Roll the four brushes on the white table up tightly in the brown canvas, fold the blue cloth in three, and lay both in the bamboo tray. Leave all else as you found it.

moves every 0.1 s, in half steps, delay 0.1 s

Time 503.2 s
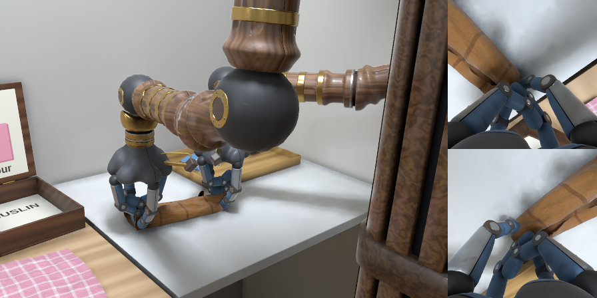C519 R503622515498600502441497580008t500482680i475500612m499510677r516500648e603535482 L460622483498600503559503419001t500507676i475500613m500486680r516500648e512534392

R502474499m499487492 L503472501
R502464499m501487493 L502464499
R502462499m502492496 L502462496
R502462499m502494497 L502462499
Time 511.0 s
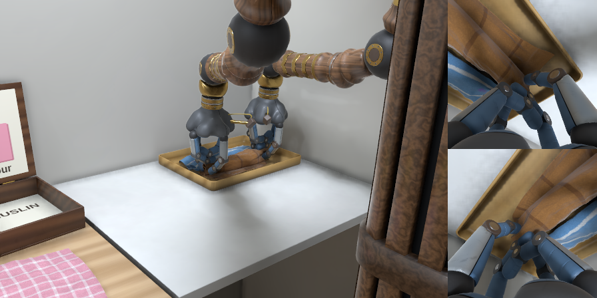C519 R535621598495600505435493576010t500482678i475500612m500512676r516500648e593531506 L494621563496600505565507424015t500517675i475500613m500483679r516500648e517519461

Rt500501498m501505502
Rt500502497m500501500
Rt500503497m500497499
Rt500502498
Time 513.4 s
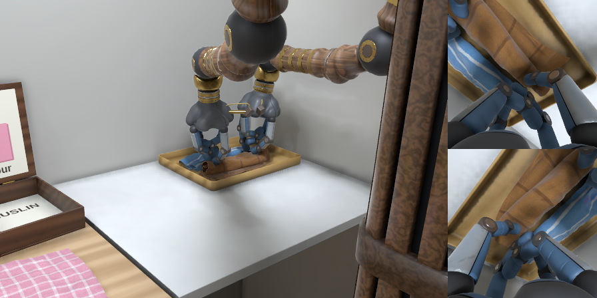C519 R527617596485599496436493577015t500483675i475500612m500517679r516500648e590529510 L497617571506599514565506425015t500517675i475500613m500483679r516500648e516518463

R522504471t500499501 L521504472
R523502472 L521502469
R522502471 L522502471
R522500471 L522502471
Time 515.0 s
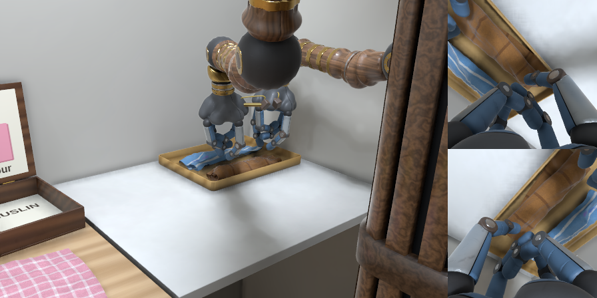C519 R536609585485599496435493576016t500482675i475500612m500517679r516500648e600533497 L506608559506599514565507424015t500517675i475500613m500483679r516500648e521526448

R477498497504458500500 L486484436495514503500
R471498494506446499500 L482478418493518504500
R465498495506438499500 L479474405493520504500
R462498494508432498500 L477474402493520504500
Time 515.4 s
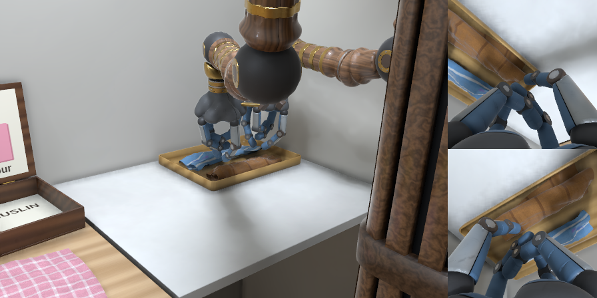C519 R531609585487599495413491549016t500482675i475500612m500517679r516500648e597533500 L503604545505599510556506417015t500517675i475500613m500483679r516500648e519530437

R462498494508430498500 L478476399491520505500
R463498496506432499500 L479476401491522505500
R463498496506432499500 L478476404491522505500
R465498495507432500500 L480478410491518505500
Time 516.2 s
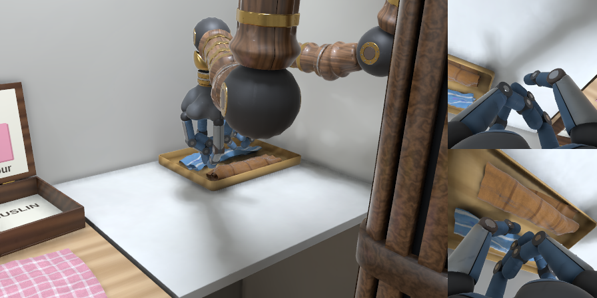C519 R516609583495600495414493450016t500482675i475500612m500517679r516500648e589530508 L496596510500600501533501406015t500517675i475500613m500483679r516500648e515535408

R482526497504472500500
R486538496
R494542497
R500538496
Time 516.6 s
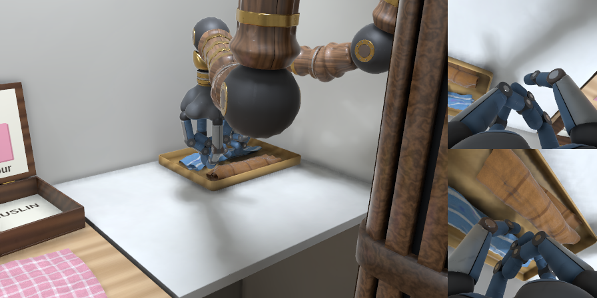C519 R512616583497600496424495435016t500482675i475500612m500517679r516500648e586528510 L496596510500600500533500405015t500517675i475500613m500483679r516500648e515535408

R507526489
R513514483
R517504481
R517500478 L501498497
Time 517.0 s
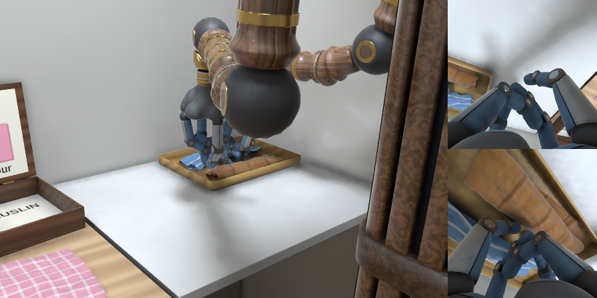C519 R514621581496600497424495435016t500482675i475500612m500517679r516500648e587529510 L496596510500600500533500405015t500517675i475500613m500483679r516500648e515535408

R517498478
R517498478
R517498478
R517500481
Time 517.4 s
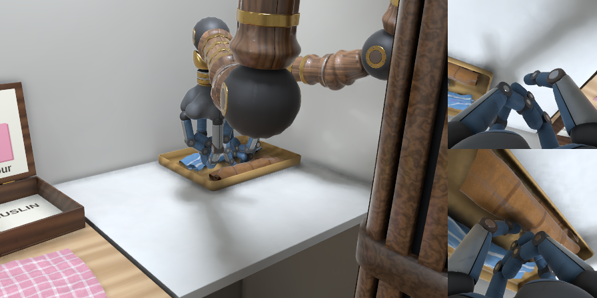C519 R517621577496600497424495435016t500482675i475500612m500517679r516500648e591531505 L496595510500600500533500405015t500517675i475500613m500483679r516500648e515535408

R511500487
hold
hold
hold
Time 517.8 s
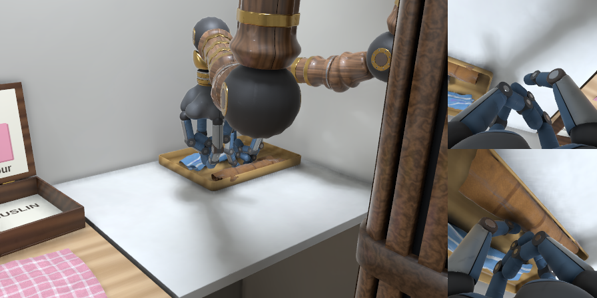C519 R519621575496600497424495435016t500482675i475500612m500517679r516500648e593532502 L496595510500600500533500405015t500517675i475500613m500483679r516500648e515535408

R492492507
R488480514
R490458511
R498438501
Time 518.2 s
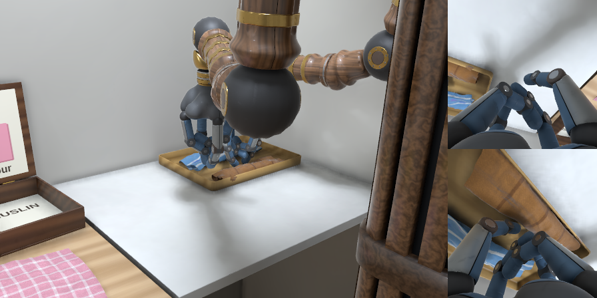C519 R517619577496600497424495435016t500482675i475500612m500517679r516500648e591531504 L496595510500600500533500405015t500517675i475500613m500483679r516500648e515535408

R509430488
R522432473
R539444452
R556460433
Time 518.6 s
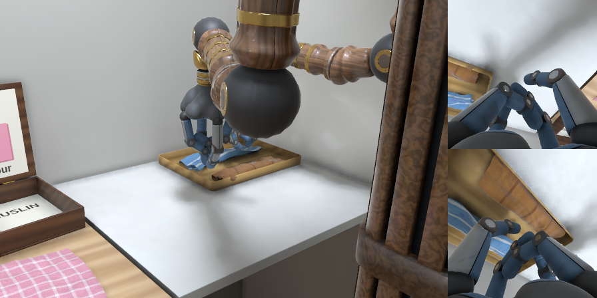C519 R520604573496600497424495435016t500482675i475500612m500517679r516500648e594532500 L496595510500600500533500405015t500517675i475500613m500483679r516500648e515535408

R566470422
R566472419
R564472423
R560476428
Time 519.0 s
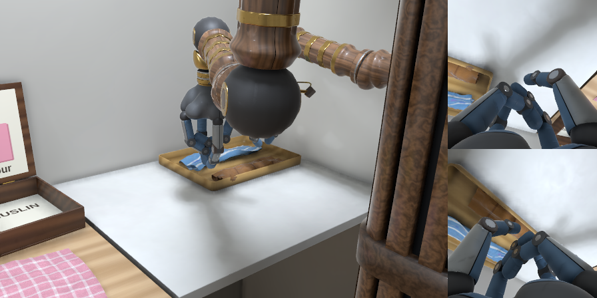C519 R534597557495600498424495435016t500482675i475500612m500517679r516500648e606535484 L496595510500600500533500405015t500517675i475500613m500483679r516500648e515535408

R547482442
R532488460
R516494479
R505498493
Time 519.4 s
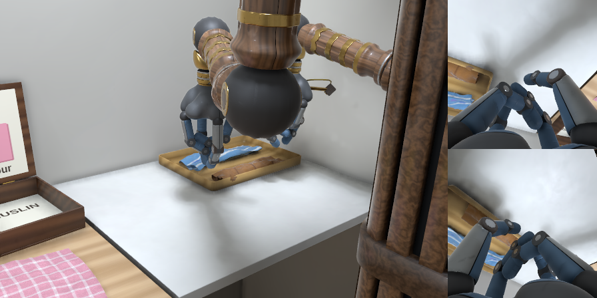C519 R543594547496600497424495436016t500482675i475500612m500517679r516500648e615535472 L496595510500600500533500405015t500517675i475500613m500483679r516500648e515535408

hold
hold
hold
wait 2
R502498496
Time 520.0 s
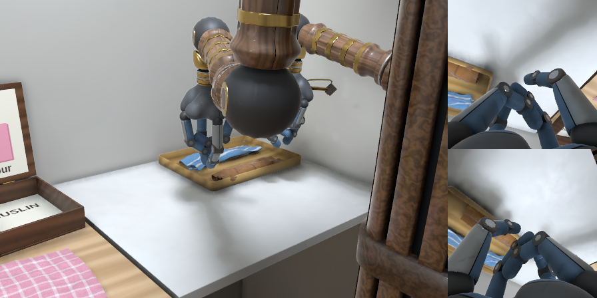C519 R543594547496600497424495435016t500482675i475500612m500517679r516500648e615535472 L496595510500600500533500405015t500517675i475500613m500483679r516500648e515535408

hold
hold
hold
hold
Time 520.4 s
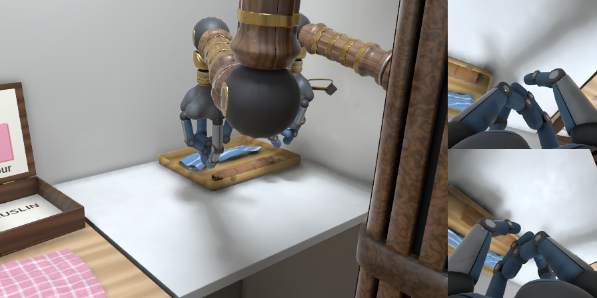C519 R543593546496600497424495435016t500482675i475500612m500517679r516500648e615535472 L496595510500600500533500405015t500517675i475500613m500483679r516500648e515535408

hold
hold
hold
hold
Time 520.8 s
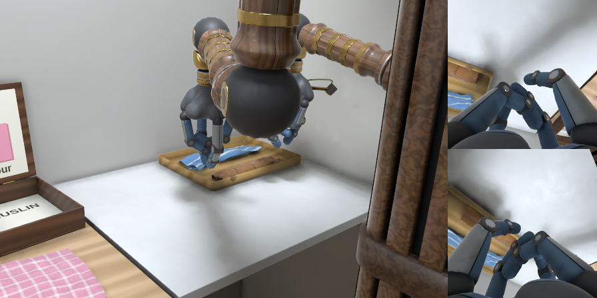C519 R543594546496600497424495435016t500482675i475500612m500517679r516500648e615535472 L496595510500600500533500405015t500517675i475500613m500483679r516500648e515535408

hold
hold
hold
hold
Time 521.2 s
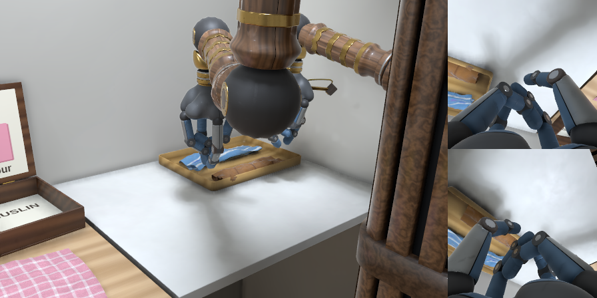C519 R543594546496600497424495435016t500482675i475500612m500517679r516500648e615535472 L496595510500600500533500405015t500517675i475500613m500483679r516500648e515535408

done
